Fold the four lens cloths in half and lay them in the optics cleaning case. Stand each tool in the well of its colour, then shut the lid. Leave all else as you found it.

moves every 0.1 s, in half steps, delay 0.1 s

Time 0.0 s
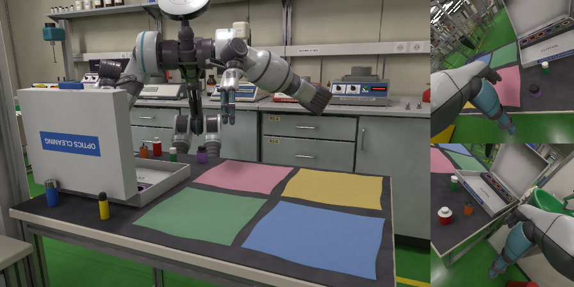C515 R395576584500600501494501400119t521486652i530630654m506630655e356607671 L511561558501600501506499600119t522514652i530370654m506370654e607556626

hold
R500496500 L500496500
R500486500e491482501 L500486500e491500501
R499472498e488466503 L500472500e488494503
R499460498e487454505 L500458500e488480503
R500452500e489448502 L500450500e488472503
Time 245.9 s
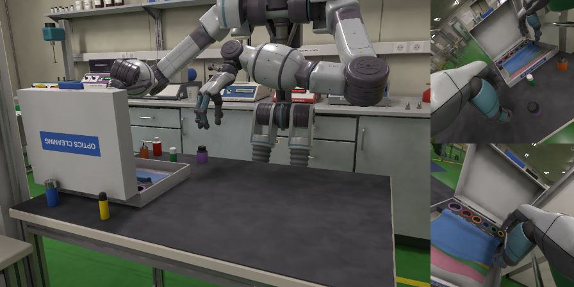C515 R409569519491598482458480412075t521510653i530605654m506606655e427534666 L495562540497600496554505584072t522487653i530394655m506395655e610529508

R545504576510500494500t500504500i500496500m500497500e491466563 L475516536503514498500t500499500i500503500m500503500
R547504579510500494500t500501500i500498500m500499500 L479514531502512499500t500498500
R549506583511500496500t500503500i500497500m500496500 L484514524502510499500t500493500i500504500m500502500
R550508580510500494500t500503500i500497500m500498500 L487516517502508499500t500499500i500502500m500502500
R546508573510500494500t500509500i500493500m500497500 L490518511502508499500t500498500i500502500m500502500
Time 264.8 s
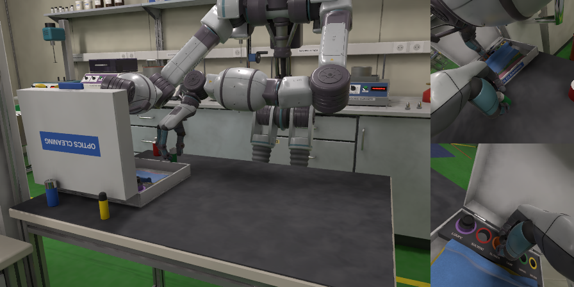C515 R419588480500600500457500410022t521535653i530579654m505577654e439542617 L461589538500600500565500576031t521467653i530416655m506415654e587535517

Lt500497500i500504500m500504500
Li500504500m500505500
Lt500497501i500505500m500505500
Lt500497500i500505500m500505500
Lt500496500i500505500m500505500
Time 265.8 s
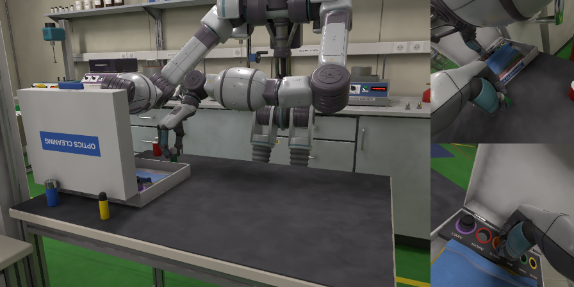C515 R419588480500600500457500410022t521536653i530579654m505577655e439542617 L461588538500600500565500576016t522462653i530426655m506425655e587535517

Li499508497m500505498
hold
Li500508498
hold
hold
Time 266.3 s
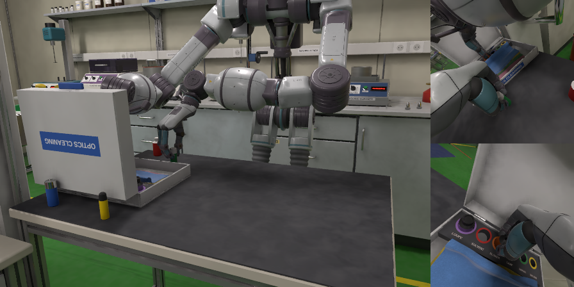C515 R419588480500600500457500410022t521536653i530579654m505577655e439542617 L461589538500600500565500576014t522460653i530427654m505425654e587535517

Rt501506499i500496499m500499500
Rt500501500i500499500m500499500
Rt500499500i500501500m500501500
hold
R500504500t500499500i500501500m500502500
Ri500501500m500502500
Rt500495500i500505500m500506500
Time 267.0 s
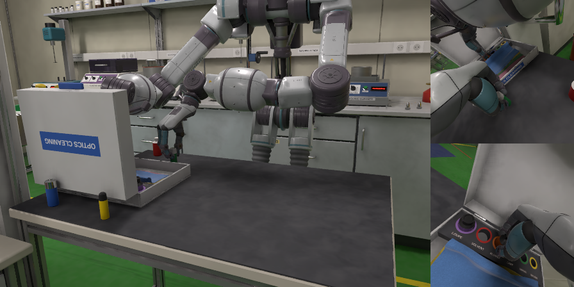C515 R419588480500600500457500410026t520534653i530581655m505578655e439542617 L461589538500600500565500576014t522460653i530427654m505425654e587535517

Rt501492500i500509500m500511500
Rt501494500i500507500m501512500
Ri500506500m501511500
hold
Ri500504501m500508501
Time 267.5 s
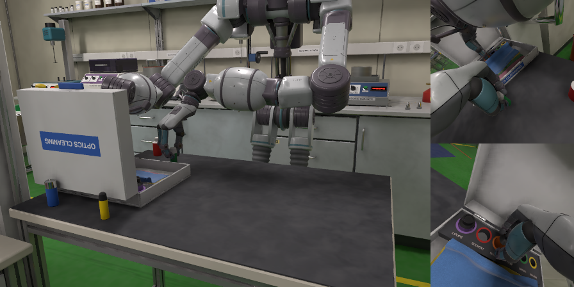C515 R419588480500600500457500410040t521527653i530587654m506587654e439542617 L461588538500600500565500576014t522460653i530427654m505425654e587535517

R498498497502500499500i500504501
R498486497m500507502
R498472497
R499462498i500500499m500501501
R500458504i500498500m500496500e484484500
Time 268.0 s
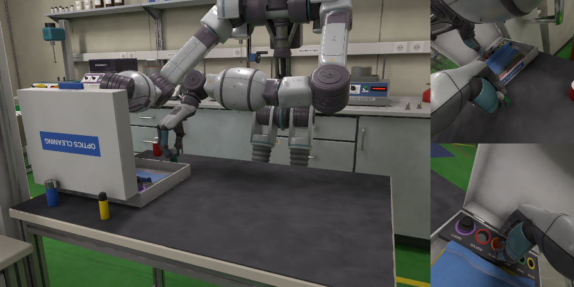C515 R419585479500600501457501410047t521526653i530591655m506595655e438541617 L461589538500600500565500576014t522460653i530427654m505425654e587535517

R502458511i500498500m500495500
R500462516m500496500
R499470517
R500482512
R500492504
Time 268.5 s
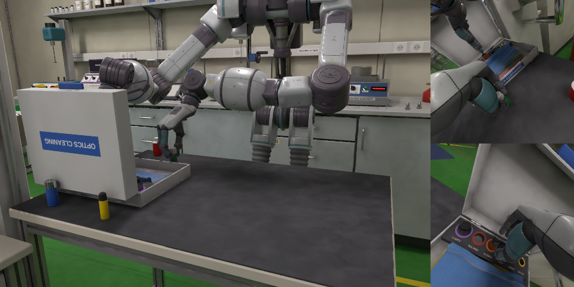C515 R419574482500600501457500410043t521526653i530590655m506590655e434538619 L461588538500600500565500576014t522460653i530427654m505425654e587535517

hold
hold
hold
R492498518 L502486499e498490492
R486496539 L502472499e497484488
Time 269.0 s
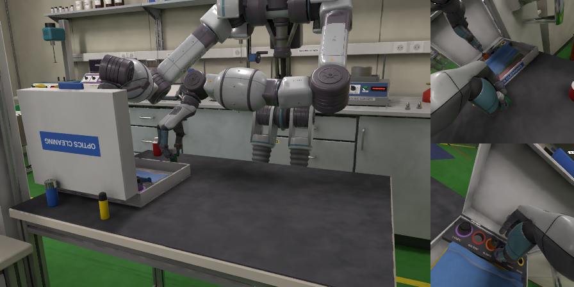C515 R419573483500600501457501410043t521526653i530589655m506590655e434538619 L461588538500600500565500576014t522460653i530427654m505425654e587535517

R478492564 L502460496
R477490583 L504456495
R479490594 L510458485
R486492594t500499500i500501500m500501500 L513462474
R497494590 L516466460
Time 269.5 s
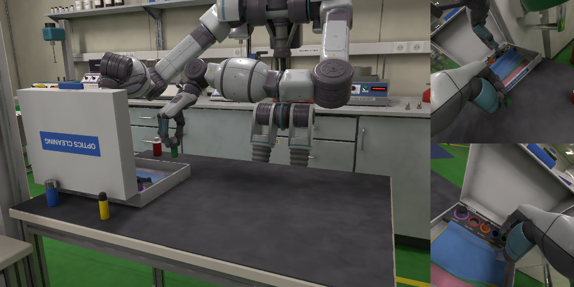C515 R414571500500600500457500410043t521526653i530589655m506590655e428536637 L462579537500600500565500576014t522460653i530427654m505425654e587531513

R508496588 L514470450e522472475
R513498592t500499500i500502500m500501500 L508478447e519474477
R518498596i500501500 L499484447e510478482
R521500599t500498500i500502500m500502500 L489492453
R525498597t500499500i500501500m500501500e485452600 L478496455498500501500
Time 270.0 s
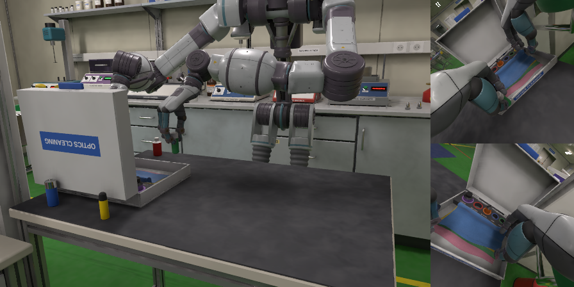C515 R416569525499600500457500410046t521525653i530591655m506591655e424531663 L465572524500600500565500576014t522460653i530427654m505425654e592525508

R529500592t500497500i500502500m500503500 L469498456497500502500
R531500588t500499500i500501500m500501500 L464500451
R536504584t500497500i500502500m500502500 L462500451497500502500e473486497
R541504581t500499500i500501500 L458500453495500503500e471484498
R545508580t500498500i500502500m500502500 L457500455e469486502
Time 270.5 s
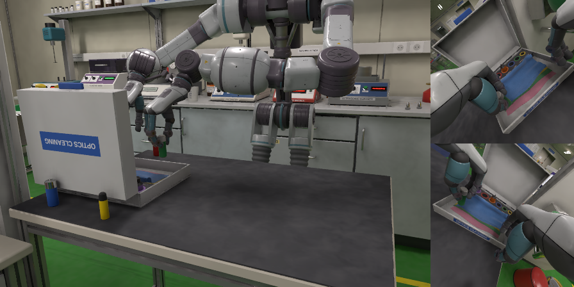C515 R425569552500600500457500410052t521522653i530594655m506594655e421518688 L455571510499600498565502576014t522460653i530427654m505425654e587522507

R544508578i500501500m500501500e488412565 L455498459497500502500e465488504
R542510571t501498500i500502500m500502500e478400550 L452498466e462488506
R538510561t501500500i500500499m500500499e483412538 L449500470e457490509
R532512551499500498500t500498500i500502500m500502500e497446534 L438502474e445488514
R524512541t500498500m500501500 L427500478e432486522
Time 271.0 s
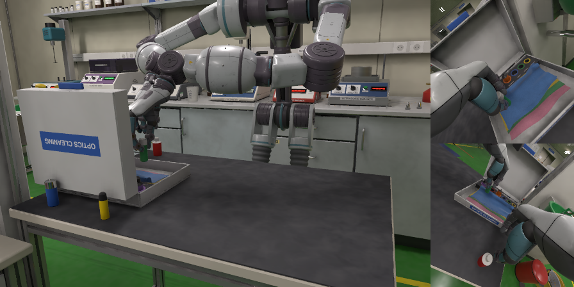C515 R437571571500600500457500410055t521521653i530595654m506596654e419497704 L443571500499600497565503576014t522460653i530427654m505425654e577518508

R515512533 L415498483e421482528
R510512524 L410498488e413470530
R507512517 L409502491t500490498m501505498e410450525
R505510509 L411498490e410432525
R503506505 L419498490e417444533
